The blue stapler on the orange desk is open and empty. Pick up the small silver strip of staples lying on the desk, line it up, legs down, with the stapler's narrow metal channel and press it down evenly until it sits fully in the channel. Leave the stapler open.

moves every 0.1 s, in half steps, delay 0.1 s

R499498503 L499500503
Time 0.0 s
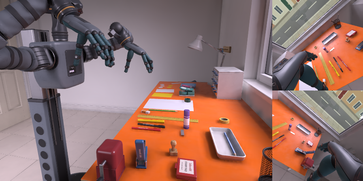C514 R467513386500600500596500473096t515488623i521606624m504606625r487607622l472604602e395504368 L500530465500600500404500527096t515512623i521394624m504394625r487393622l472396602e484492539

Rm500498500
Ri498500500m500481499r500489501l500498501
R497500504i496500500m500456485r500458494l502476507
Ri495500500m502444462r502436467l506446496
Rm502458456r503448447l507438468
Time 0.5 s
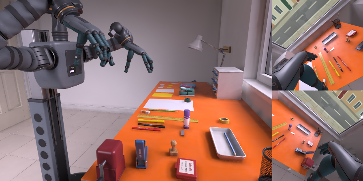C514 R467513387500600500596500473086t515488623i518605624m504573618r487578620l473590608e395504368 L501530465500600500404500527096t515512623i521394624m504394625r487393622l472396602e484492539

Ri498500500m502481468r502475456l504461454
Rl502488462
Rm500499494l500500484
Ri500499500m500500495r500501495l501501494
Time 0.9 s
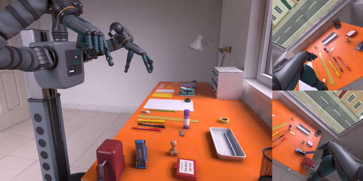C514 R467513387500600500596500473071t515488623i516605624m506543579r490539571l478539563e395504368 L500530465500600500404500527096t515512623i521394624m504394625r487393622l472396602e484492539

R512506509t500506501i499494501
R534516520t500511501i499489501
R555528530500498500500t500512501i500485498
R567540536502498499500t500511499i500486493
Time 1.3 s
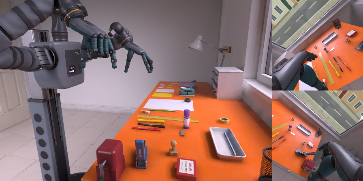C514 R472516389500600500596500473059t515496624i515596625m506543574r490540567l479539559e398503368 L500530465500600500404500527096t515512623i521394624m504394625r487393622l472396602e484492539

R572548541502498499500t500511494i500487486
R572552541502498499500t500513486i501489485
R574556540501498497500t500511484i501490490 L496498502
R574560540501498497500t501509488i502490496
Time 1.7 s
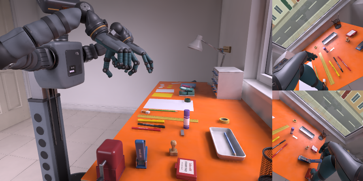C514 R488527397499600502597501474034t516512615i516578610m506543574r490540567l479539559e410504369 L501530465500600500404500527096t515512623i521394624m504394625r487393622l472396602e484492539

R571562539t501510494
R570562537501498497500t501510498i501495500
R570564537503498496500t500504499i500496500
R567566536504498498500t500501500
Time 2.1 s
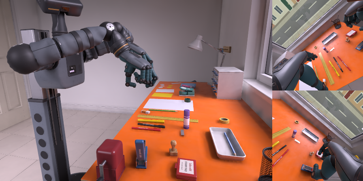C514 R505541405500600503597501476018t517523607i517569608m506543574r490540567l479539559e424508373 L500530465500600500404500527096t515512623i521394624m504394625r487393622l472396602e484492539

R567568536
R566568535501498497500t500503500
R566570535501498497500t501504500
R564570534501498497500t500501499i500497499r500500499
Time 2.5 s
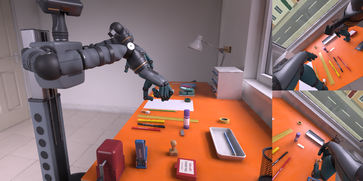C514 R520556413500600505597501478016t516524607i517567608m506543574r490540567l479539559e436514380 L500530465500600500404500527096t515512623i521394624m504394625r487393622l472396602e484492539

R564572534501498497500t501503499i501494498m500500498r500500497l500500498
R563572532t500500499i500499500m500500501r500500499l500499500
R559572529501498497500t500503499i500498499m500500499l500500499
R556572529t500501501i499503501m500500501r500500501l500500501
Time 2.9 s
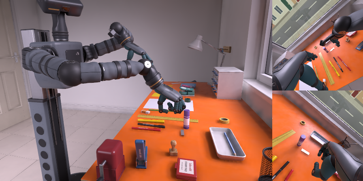C514 R534572421500600506598501479012t517527606i518564607m506543573r490540565l479539558e447521392 L500530465500600500404500527096t515512623i521394624m504394625r487393622l472396602e484492539

R547568524501500497500i500502500l500500501
R538560520501500497500
R525548514
R514536509
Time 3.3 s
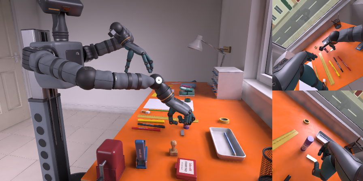C514 R544587426500600507598501480011t517528607i518566607m506543574r490540566l478539559e455528406 L501530465500600500404500527096t515512623i521394624m504394625r487393622l472396602e484492539

R506522503
hold
hold
hold
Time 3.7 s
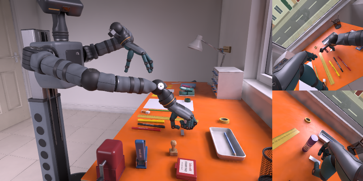C514 R546591427501600507598500480012t517528607i518566607m506543574r490540566l478539559e457530411 L500530465500600500404500527096t515512623i521394624m504394625r487393622l472396602e484492539

hold
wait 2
R493496499
hold
hold
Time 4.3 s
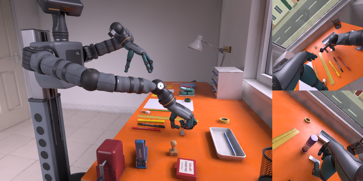C514 R546591426501600507598500480012t517528607i518566607m506543574r490540566l478539559e457530411 L501530465500600500404500527096t515512623i521394624m504394625r487393622l472396602e484492539

hold
R496508502
R496518502
R495522503
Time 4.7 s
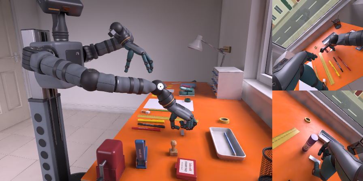C514 R546592427501600507598500480012t517528607i518566607m506543574r490540566l478539559e457530411 L501530465500600500404500527096t515512623i521394624m504394625r487393622l472396602e484492539

R495518503
R496512502
R496508502
R496504500
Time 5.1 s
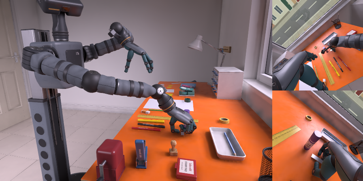C514 R546596427501600507598500480012t517528607i518566607m506543574r490540566l478539559e457532413 L501530465500600500404500527096t515512623i521394624m504394625r487393622l472396602e484492539

hold
hold
Rt500505500i500495500
hold
hold
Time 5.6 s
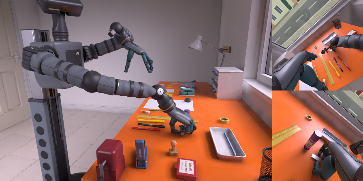C514 R546596427501600507598500480009t517530606i518564607m506543574r490540566l478539559e457533414 L500530465500600500404500527096t515512623i521394624m504394625r487393622l472396602e484492539

Ri500495500
hold
Rt500501500i500495500
Rt500502500i500495500
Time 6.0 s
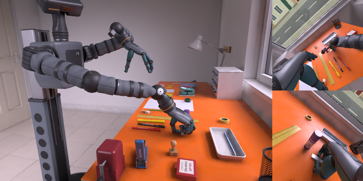C514 R546596427501600506598500480003t517533606i518560608m506543574r490540566l478539559e457533414 L501530465500600500404500527096t515512623i521394624m504394625r487393622l472396602e484492539

Ri500500501
Rt500500499i500499499
Rt501502498i501497498m500500497r500500497l501500497
hold
Rt501503499i501496499m500500497r500500497
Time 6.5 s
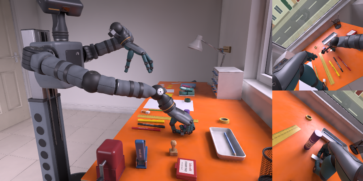C514 R546596427501600506598500480002t518534606i519558607m506543572r490540564l479539558e457533414 L501530465500600500404500527096t515512623i521394624m504394625r487393622l472396602e484492539

Rt500503499m500500497r500500497l501501497
Rm500500497
Rm500500497r500500497
R496494500m500500497r500501498l500501498
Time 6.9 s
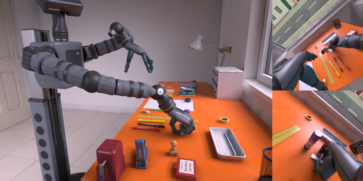C514 R546596427501600507598500480001t518534606i519558608m506543568r490540561l479540555e457533414 L500530465500600500404500527096t515512623i521394624m504394625r487393622l472396602e484492539

R492486498
R486478491502500499500
R478474485t500504499i500496498m500501498r500501498l500501499
R470470478502498499500
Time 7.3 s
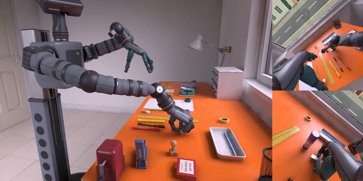C514 R545593425502600507598500480001t518534606i519558608m506543566r490540559l479541553e456532410 L501530465500600500404500527096t515512623i521394624m504394625r487393622l472396602e484492539

R461468469503496501500
R451468460504496500500r499501499
R442468452504496500500
R435468447504496500500
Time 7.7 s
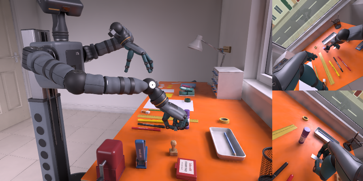C514 R536587418502600509598500482002t518534606i518558608m506544564r490542557l479542552e449529396 L501530465500600500404500527096t515512623i521394624m504394625r487393622l472396602e484492539

R430470442507496501500
R426474440507494501500
R426478440505494502500
R430480442504496500500
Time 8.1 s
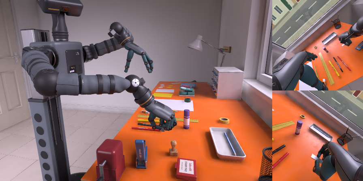C514 R521580405502599513599500486002t518534606i518558608m506544564r490542557l478542552e434526381 L500530465500600500404500527096t515512623i521394624m504394625r487393622l472396602e484492539

R436484448504496500500
R444488455504496500500
R452492462504496500500
R461496469
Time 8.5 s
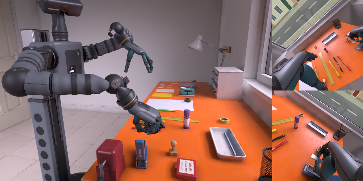C514 R507577394502599516599499488002t518534606i518558608m506544564r490542557l478542552e418523372 L500530465500600500404500527096t515512623i521394624m504394625r487393622l472396602e484492539

R470498478503498501500
R479500486
hold
hold
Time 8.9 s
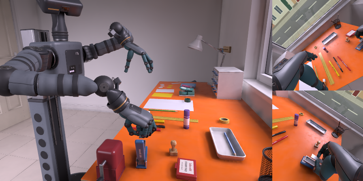C514 R502577389502598518599500490002t518534606i518558608m506544564r490542557l478542552e411522370 L500530465500600500404500527096t515512623i521394624m504394625r487393622l472396602e484492539

hold
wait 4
R500500504
hold
hold
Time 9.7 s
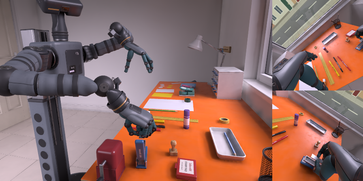C514 R502577389502598518599500490002t518534606i518558608m506544564r490542557l478542552e411522370 L500530465500600500404500527096t515512623i521394624m504394625r487393622l472396602e484492539

hold
R500512504503498501500
R500526509506498499500
R500532509506500499500
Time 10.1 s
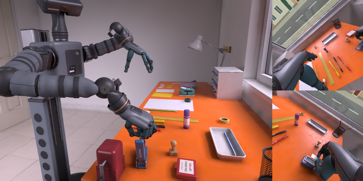C514 R502579390501598520600500491002t518534606i518558608m506544564r490542557l478542552e412523370 L500530465500600500404500527096t515512623i521394624m504394625r487393622l472396602e484492539

R499528507506500499500
R499524507
R498520505
R500514504
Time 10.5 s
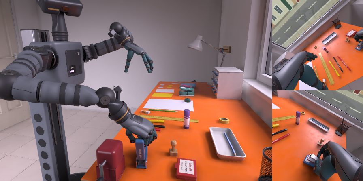C514 R503586391502597524600500491002t518534606i518558608m506544564r490542557l478542552e412525371 L500530465500600500404500527096t515512623i521394624m504394625r487393622l472396602e484492539

R499508503
hold
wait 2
R498500501
R498500501498498501500
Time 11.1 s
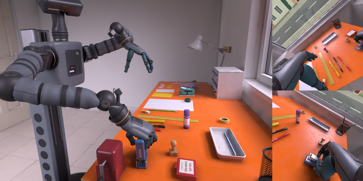C514 R503587391502597523600500491002t518534606i518558608m506544564r490542557l478542552e413526371 L500530465500600500404500527096t515512623i521394624m504394625r487393622l472396602e484492539

R499502503
R499502503
hold
R497500504
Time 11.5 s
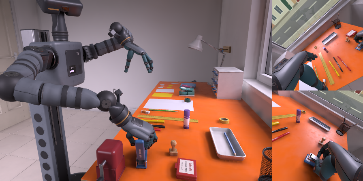C514 R503588391501597523600501492002t518534606i518558608m506544564r490542557l478542552e413526371 L500530465500600500404500527096t515512623i521394624m504394625r487393622l472396602e484492539

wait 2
Rt500502499i500497499
Rt500499500i500499500
Ri500501500
Rt500498500i500502500
R499500503t500497500i499503500
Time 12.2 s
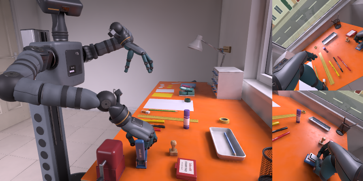C514 R503588391501597523600500492002t517533606i518557608m506544564r490542557l478542552e413526371 L500530465500600500404500527096t515512623i521394624m504394625r487393622l472396602e484492539

Rt500496500i499504500
Rt500495502i499506501
Rt500496501
Ri500503500
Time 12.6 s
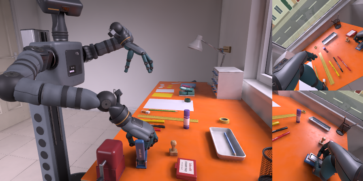C514 R503588391501597523600501492008t517530606i518562608m506544564r490542557l478542552e413527371 L500530465500600500404500527096t515512623i521394624m504394625r487393622l472396602e484492539

Rt500497500i500500499
Rt500499500m500500501r500500501l500500501
Rt500502500m500499505r500499504l500500502
Rt500503500m500499507l501498505
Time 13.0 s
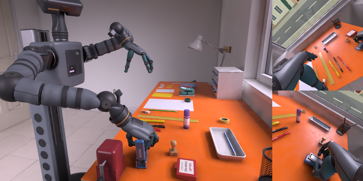C514 R503588391501597523600501492012t518527607i518564607m506544564r490542557l478542552e413527371 L500530465500600500404500527096t515512623i521394624m504394625r487393622l472396602e484492539

Rm500499507l500499503
Rm500500505r500500502
R496498502499502494500m500500502r500500502l500500502
R491496500498504483500m500501501
